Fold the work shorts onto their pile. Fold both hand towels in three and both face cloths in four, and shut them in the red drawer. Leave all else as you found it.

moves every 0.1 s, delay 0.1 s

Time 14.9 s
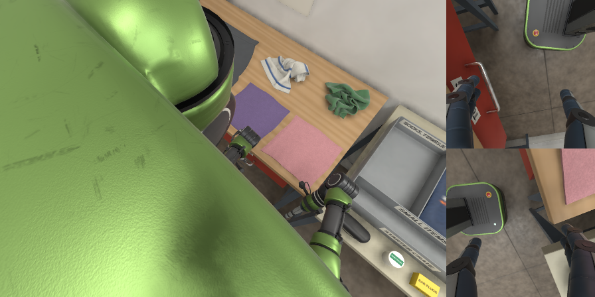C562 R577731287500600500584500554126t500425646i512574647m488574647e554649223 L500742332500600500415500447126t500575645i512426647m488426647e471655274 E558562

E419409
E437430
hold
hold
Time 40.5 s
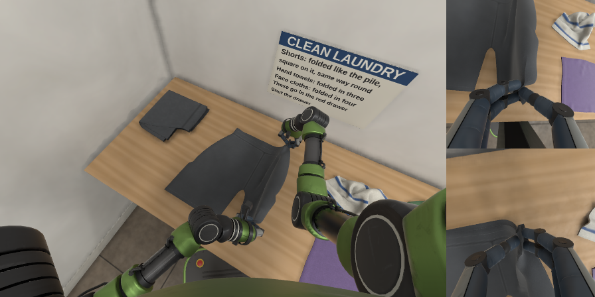C560 R574711378515599500581488442002t500491642i512510644m488510644e560649283 L522688284537588531585482451000t500505641i512492644m488492644e419652221 E495560

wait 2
L499499499
B501501500
B505508500
B513519500
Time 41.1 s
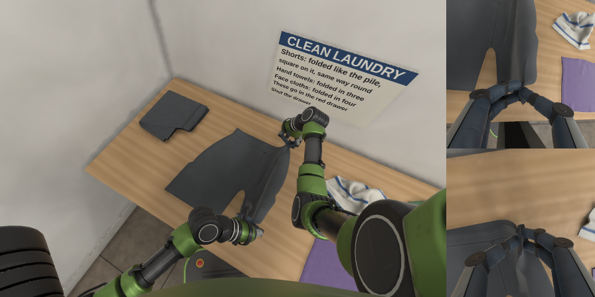C560 R574711378515599500581488442002t500491642i512510644m488510644e559649284 L521688284537588531585482451000t500505641i512492644m488492644e418652222 E495560

R497499501500500499500 B521531500
B528540500
B532546500
B533548500
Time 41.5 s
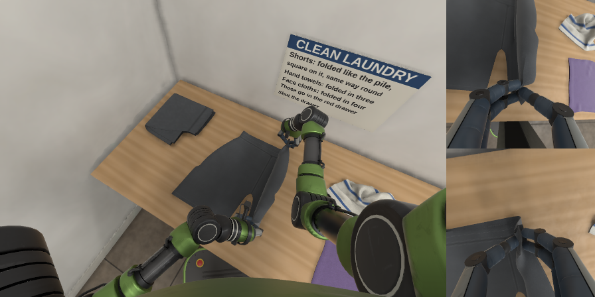C560 R572710378515599500581488442002t500491642i512510644m488510644e555649286 L520688284537588531585482451000t500505641i512492644m488492644e414651223 E495560

B531546500
B528540500
R504498496 B522531500
B513520500
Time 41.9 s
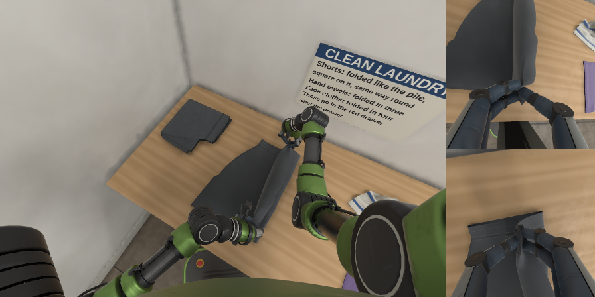C560 R575710377516599500581487442002t500491642i512510644m488510644e560649283 L522688283537587531585481451000t500505641i512492644m488492644e419651221 E495560

hold
hold
hold
hold
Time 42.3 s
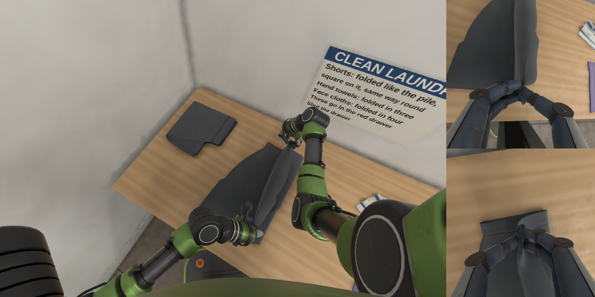C560 R575710377515599500581488442002t500491642i512510644m488510644e561649283 L522688283537588531585482451000t500505641i512492644m488492644e419651221 E495560

hold
hold
hold
hold
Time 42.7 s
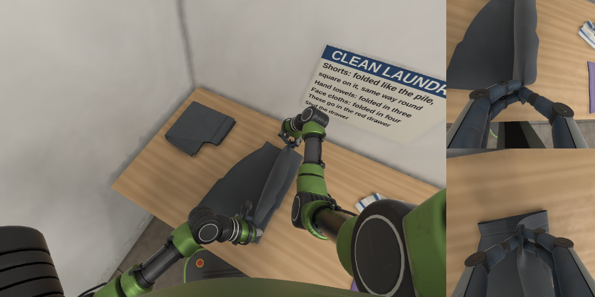C560 R574711378515599500581487442002t500491642i512510644m488510644e560649283 L522688284537588531585481451000t500505641i512492644m488492644e419652221 E495560

hold
hold
hold
hold
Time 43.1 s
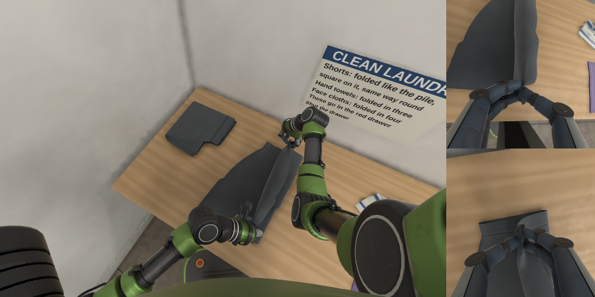C560 R574710378515599500581488442002t500491642i512510644m488510644e560649283 L521688283537588531585482451000t500505641i512492644m488492644e419651221 E495560

hold
hold
hold
hold
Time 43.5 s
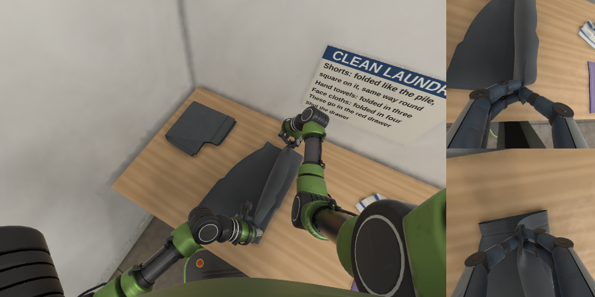C560 R574711378515599500581488442002t500491642i512510644m488510644e560649283 L522688283537588531585481451000t500505641i512492644m488492644e419651221 E495560

R496501501500500498500 L490502505498501500500
R493503503500500495500 L480505512496501499500
R490504505500501493500 L472508516495501498500
R489505505501501492500 L470510517495501498500
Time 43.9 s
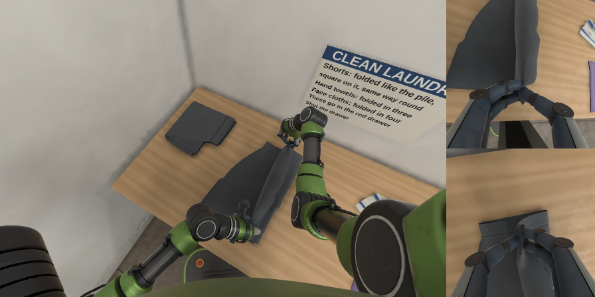C560 R573711378518598500580485442002t500491642i512510644m488510644e559649284 L518689286538588528585480451000t500505641i512492644m488492644e421651218 E495560

R489505505501501493500 L470511517495502498500
R490506505501501493500 L471512516494502499500
R490507505500501493500 L473513516494502499500
R491507505500500492500 L474514516494502499500
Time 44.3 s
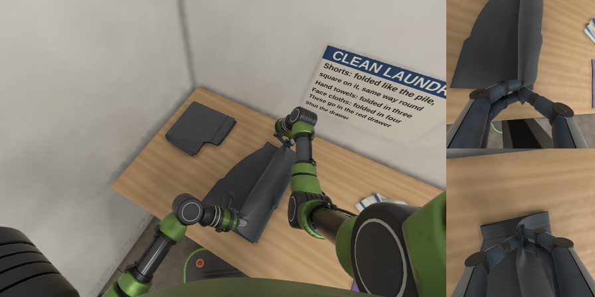C560 R570713380526596500578479441002t500491642i512510645m488510644e557649285 L508693292540589522583474450000t500505641i512492644m488492644e428652214 E495560

R490508505500500492500 L475516515495501499500
R491508505501500492500 L475517515495501499500
R490508505501501493500 L476518514494502499500
R491509505501501493500 L477518514493502498500
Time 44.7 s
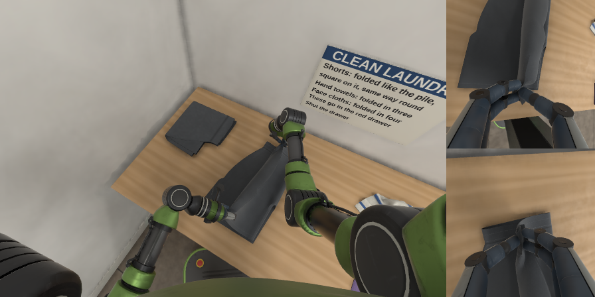C560 R567716382535594500576472441002t500491642i512510645m488510644e554648286 L500699297542589515582470451000t500505641i512492644m488492644e435653216 E495560

R491510505500501493500 L477520513493502498500
R491511505500501493500 L478522513492502498500
R491512505500500493500 L479525513493502499500
R492512505501500494500 L480526512492502499500
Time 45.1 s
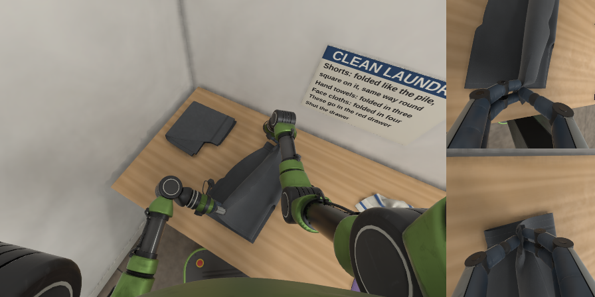C560 R564720384543590499572466440002t500491642i512510645m488510644e552647289 L492706301545589506579463452000t500505641i512492644m488492644e439655223 E495560

R492513505501500494500 L481527511492502499500
R493513504501501493500 L482528511492503498500
R493513504500501493500t500516492 L483529510493503498500
R494513503500501493500 L484529510492502498500
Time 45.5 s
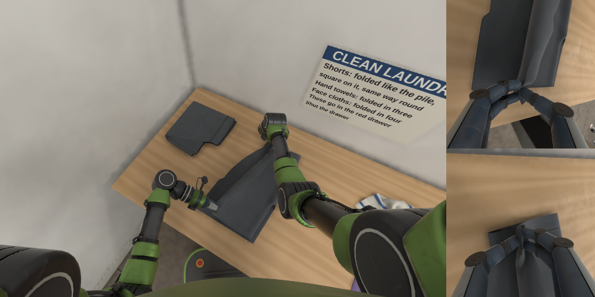C560 R562725386549587500569460439002t500491642i512510645m488510645e550645293 L486715305547588497577457453000t500505641i512493644m488492644e442656232 E495560

R495514503500501493500i500485493 L486530509492502499500
R495513502501500493500 L487530508492503499500
R496514502501500493500 L488531507492503499500
R496513501501500493500 L490530505492503498500
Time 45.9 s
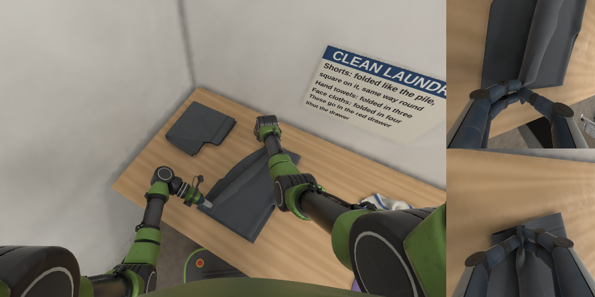C560 R560729387556583499565455439002t500491642i512511645m488510645e547643297 L482726308549586487575451455000t500505641i512493644m488492644e442656244 E495560

R498509501 L493521503494502499500
R499504500 L496511501
L499503499499500500500
hold
